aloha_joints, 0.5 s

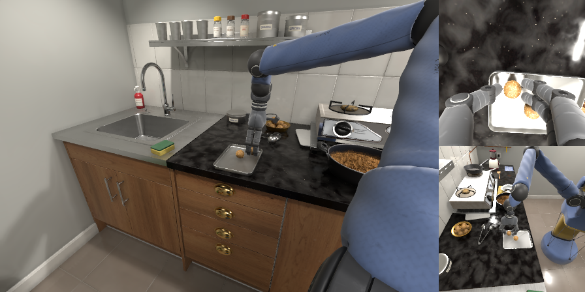R joints -5 124 -3 104 -70 31 -5, 574 -702 36, 2 2 -100, -43 90 1, 37, tips 0 -30 177, 15 28 178, -15 30 179. Torso joints 414. Base. Head -43 26. Camera 120 -71 421, 66 -61 -44, -68 -73 0
[-0.090, 2.159, -0.061, 1.823, -1.220, 0.533, -0.079, 0.24, 0.000, -0.030, 0.177, 0.015, 0.028, 0.178, -0.015, 0.030, 0.179, 0.414, 0.000, 0.000, 0.000, -0.751, 0.449]

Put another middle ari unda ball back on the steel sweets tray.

[-0.139, 2.263, -0.054, 1.716, -1.205, 0.615, 0.063, 0.30, 0.000, -0.035, 0.177, 0.015, 0.033, 0.178, -0.015, 0.033, 0.179, 0.414, 0.000, 0.000, 0.000, -0.749, 0.451]
